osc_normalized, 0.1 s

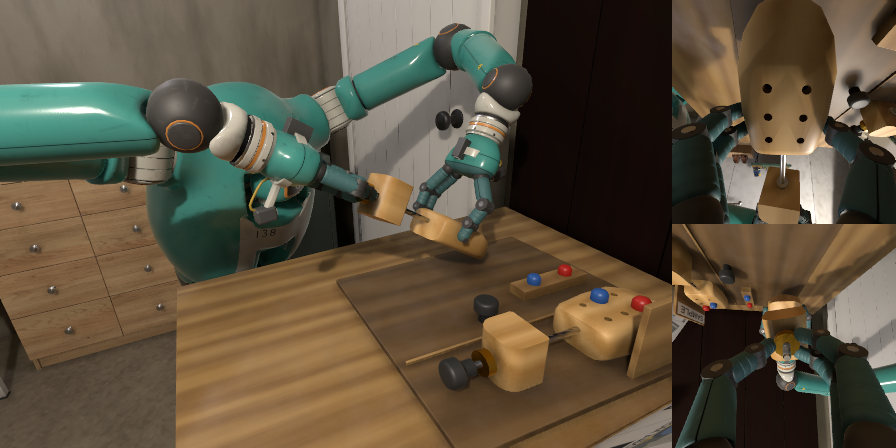R 468 -97 1014, 25 82 -52, -96 28 -2, 18, tips 0 -17 145, 12 19 146, -12 18 146. L 510 52 924, -17 -52 -84, 95 -31 0, 75, tips 0 47 145, 12 -46 146, -12 -43 147. Base. Camera 789 -464 1160, -66 65 -37, 72 69 -8

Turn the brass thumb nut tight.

[0.000, 0.000, 0.000, 0.000, 0.000, 0.000, 0.95, 0.000, 0.000, 0.000, 0.000, 0.000, 0.000, 0.000, 0.000, 0.000, 0.000, 0.000, 0.000, 0.000, 0.000, 0.000, 0.04, 0.000, 0.000, 0.000, 0.000, 0.000, 0.000, 0.000, 0.000, 0.000, 0.000, 0.000, 0.000]
